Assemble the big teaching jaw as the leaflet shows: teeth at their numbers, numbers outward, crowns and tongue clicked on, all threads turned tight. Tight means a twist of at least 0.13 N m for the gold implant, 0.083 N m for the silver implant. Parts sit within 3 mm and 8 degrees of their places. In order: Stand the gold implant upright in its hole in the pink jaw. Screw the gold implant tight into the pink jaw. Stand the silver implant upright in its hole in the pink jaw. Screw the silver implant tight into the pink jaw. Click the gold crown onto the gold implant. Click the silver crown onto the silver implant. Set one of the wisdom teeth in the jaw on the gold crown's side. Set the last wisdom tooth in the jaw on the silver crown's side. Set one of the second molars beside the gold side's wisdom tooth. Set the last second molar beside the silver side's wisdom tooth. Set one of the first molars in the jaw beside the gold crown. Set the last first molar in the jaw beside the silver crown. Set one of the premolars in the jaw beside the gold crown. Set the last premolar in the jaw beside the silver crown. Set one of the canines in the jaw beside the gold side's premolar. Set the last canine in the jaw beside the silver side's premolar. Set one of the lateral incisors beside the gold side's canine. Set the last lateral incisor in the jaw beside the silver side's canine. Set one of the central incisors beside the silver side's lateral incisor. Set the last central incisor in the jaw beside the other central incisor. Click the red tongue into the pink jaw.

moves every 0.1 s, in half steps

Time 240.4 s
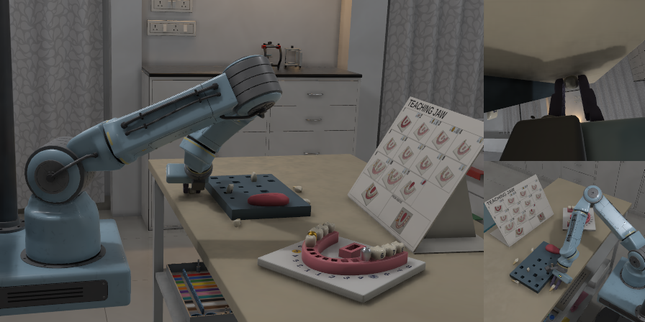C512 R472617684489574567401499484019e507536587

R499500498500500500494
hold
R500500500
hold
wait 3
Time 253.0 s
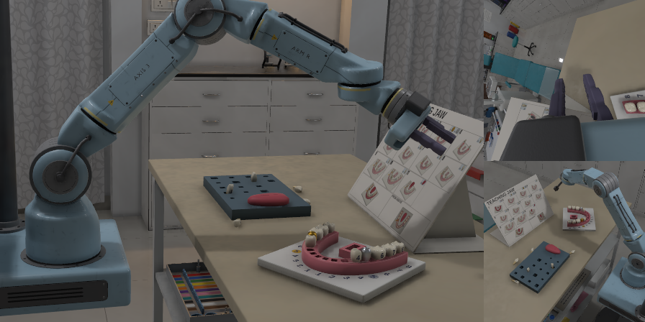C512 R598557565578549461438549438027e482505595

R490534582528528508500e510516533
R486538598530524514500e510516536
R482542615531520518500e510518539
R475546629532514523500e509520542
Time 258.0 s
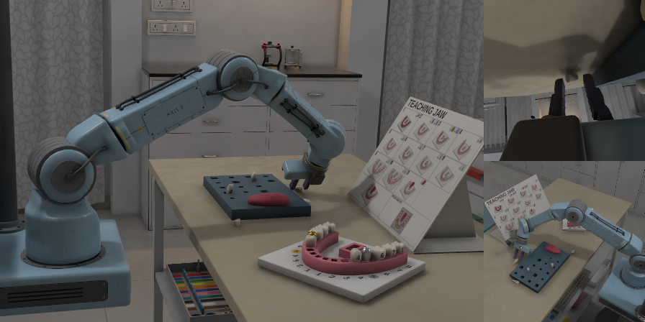C512 R542616697478577560405499467027e495536626

R496512511
R498508504
R497502500
hold
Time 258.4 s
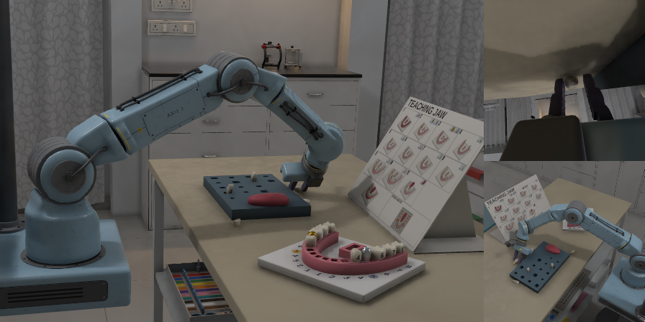C512 R542618697478577561405499467027e496537627

hold
R500500500500500500489
hold
hold
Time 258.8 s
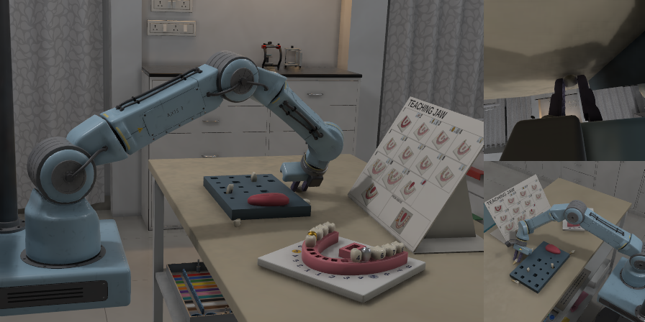C512 R542618697478577561405499467018e496537627

R500500500500500500493
hold
hold
R500500500500500500505
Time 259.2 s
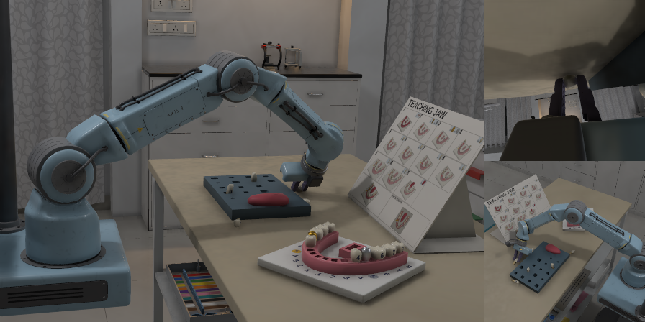C512 R542618697478577561405499467018e496537627

hold
hold
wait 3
R499494498
R499484498
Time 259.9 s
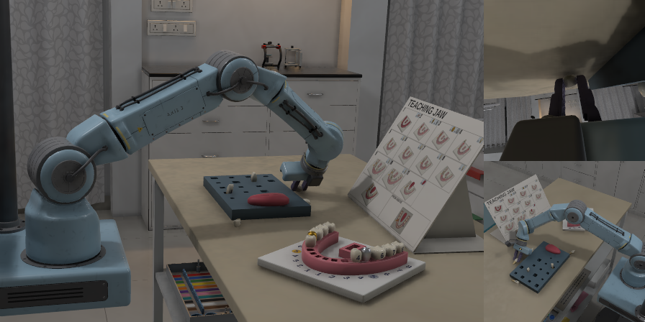C512 R542617697478577561405499468018e495536626

R500468500
R500456500
R499438496500498497500
R498424488502494496500
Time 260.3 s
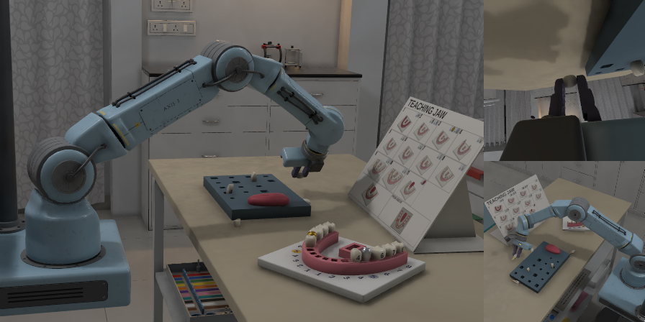C512 R542606697479577561406501466018e493531625

R498416479504490492500
R497420466504486486500
R497432447506478479500
R496448433509470474500
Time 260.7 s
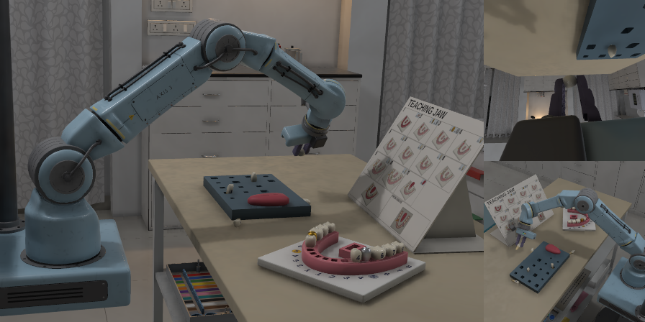C512 R541589688480577561412514454018e488519618

R496470415510464465500
R494486403510460460500
R491494397512456458500
R493498396512456458500
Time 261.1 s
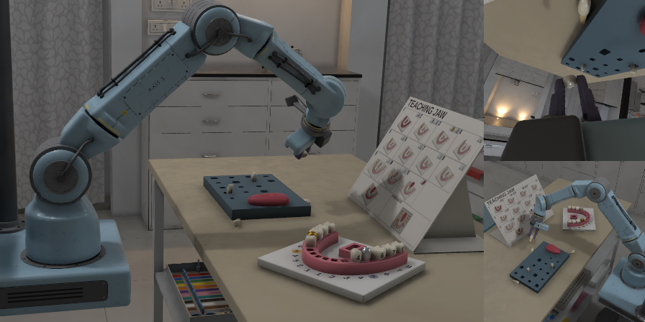C512 R540586666484576563438542433018e485510602

R493500393509456455500
R492500394509456455500
R493500396508454457500
R495500395508454457500
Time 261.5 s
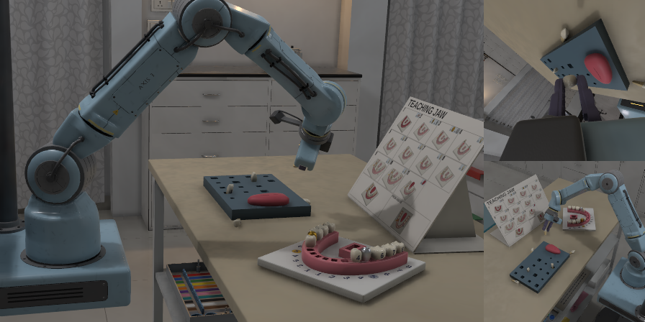C512 R538586643488576564481562424018e482504583

R494500397508456457500
R493500396508456454500
R493500393507456455500
R493500393507456455500
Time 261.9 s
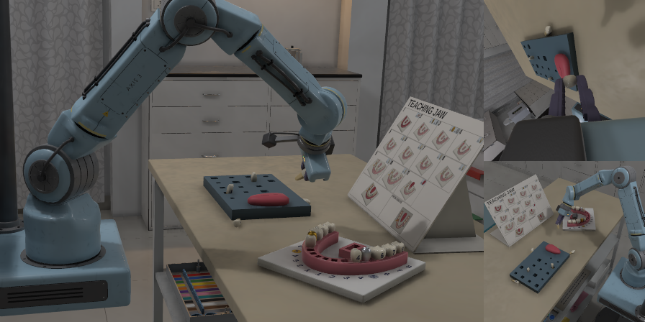C512 R537586620492575566528565429018e478502566

R493500393505456454500
R493500393505456454500
R493502396504458455500
R495502395502456453500
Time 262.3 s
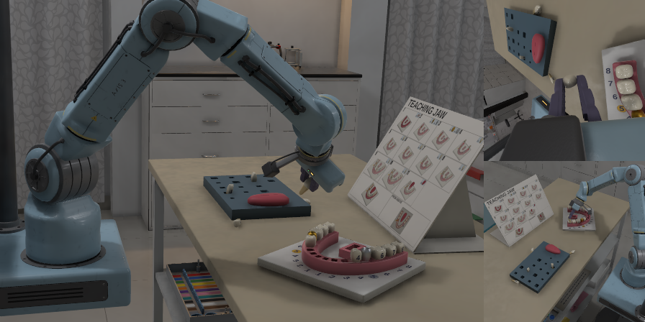C512 R536586597497574567569550448018e472503549

R493500396502456453500
R493500396504458455500
R494506397502460456500
R494514403501460457500
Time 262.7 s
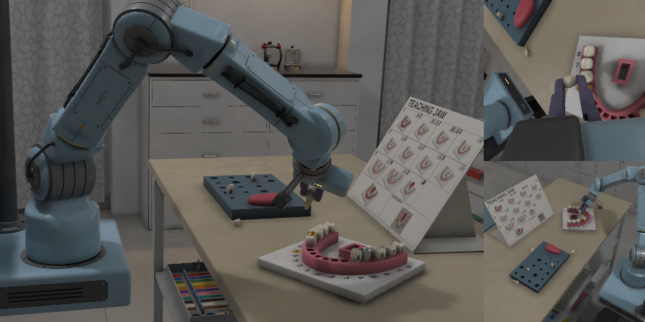C512 R535587574501573568594522475018e465507533

R495528417500466463500
R497542434501474470500
R498548454500482479500
R498546470498488486500
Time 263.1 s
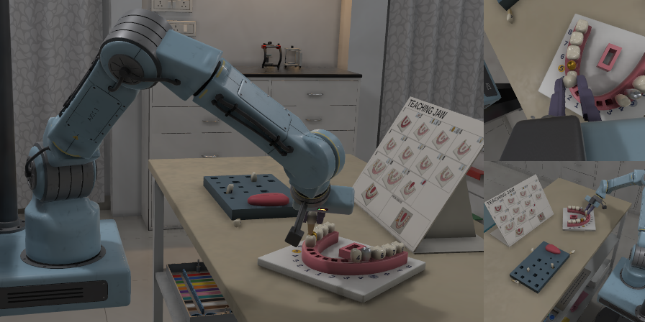C512 R534596561503572569600502493018e463516520

R498534486499494493500
R499520496
R499510498
R500502500500500500500
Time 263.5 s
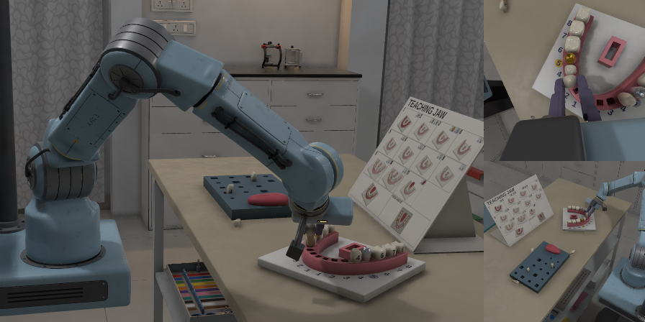C512 R534600560504572569600500495018e464519517

hold
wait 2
R500502500
R503506500500500497500
R503510500
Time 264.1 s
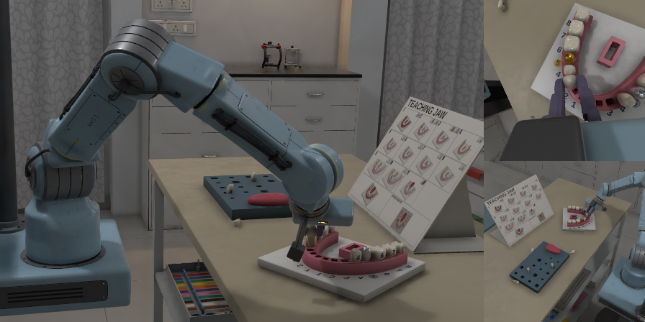C512 R534601560504572569600499495018e464520517

R501510502500502497500
R500510500500502497500
R500510500
R500510500
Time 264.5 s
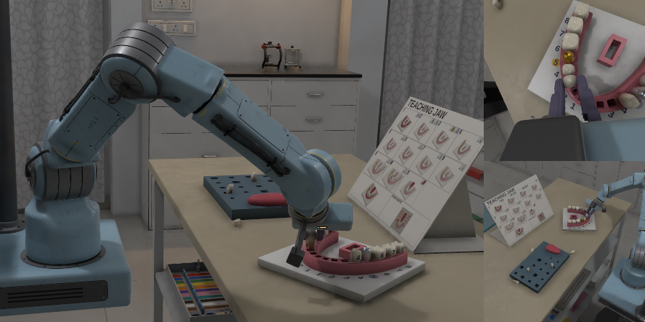C512 R534603560506572569600497494018e464521516

R500508500
R500508500
R500510500
R500510500
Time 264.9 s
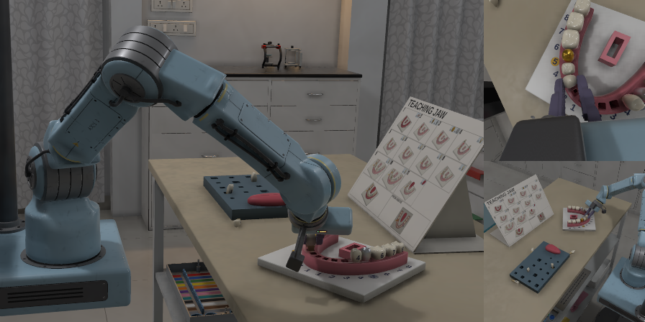C512 R534605560506572569600497494018e465522515

R500510500
R500510500
R500510500
R500506500
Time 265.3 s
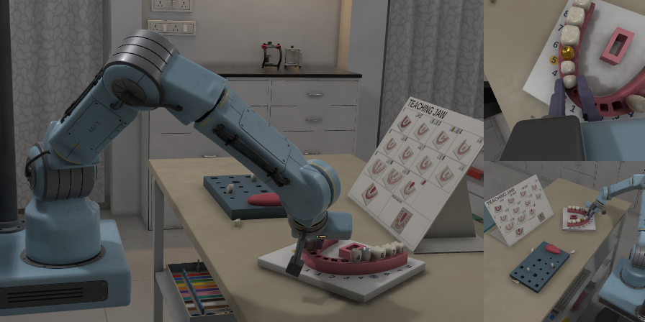C512 R534607560506572569600497494018e465523515

hold
hold
R499500498500500500510
R497500500500500500507
hold
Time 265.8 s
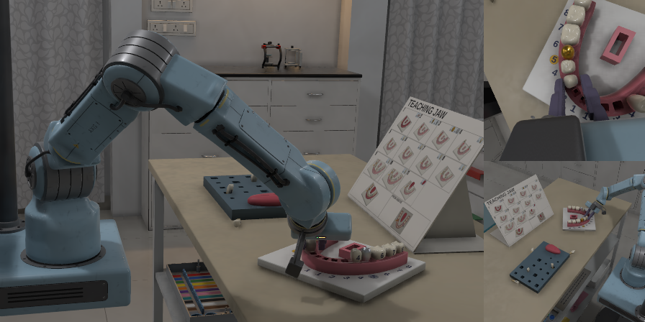C512 R534607560506572569600497494025e465523515

hold
hold
R500494497
R499486493
R498476486
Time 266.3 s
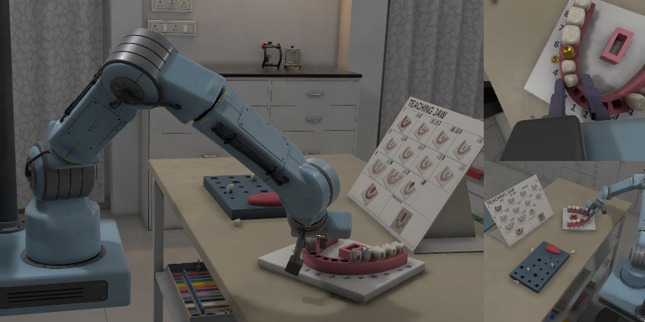C512 R534606560506572569600497494025e465523515

R499466483
R498458488498502501500
R498456501497504505500
R499462527494506508500
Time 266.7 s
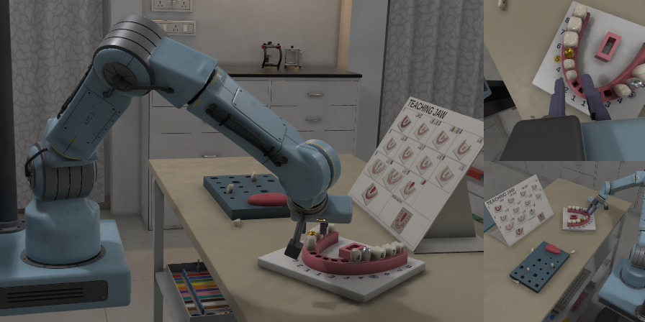C512 R534597558506573568600499493025e461517517

R503474553491510511504
R505486580486514514500
R506496594483518517506
R504500604482520516500
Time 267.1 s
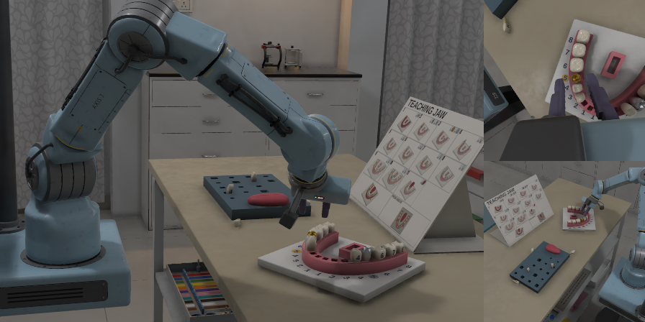C512 R534594573504580560598508482032e465508531

R504500604483520514503
R504500604483522514500
R506502603480522514503
R504502607480522514500
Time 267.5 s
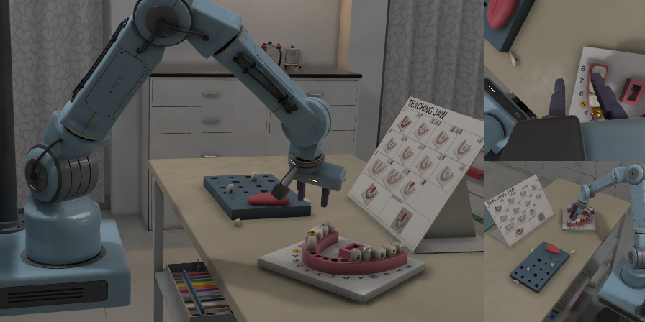C512 R535594596504588547592515465038e470501552

R505502605482522513503
R506500603482522510500
R506500603482522510503
R505500605482524510500
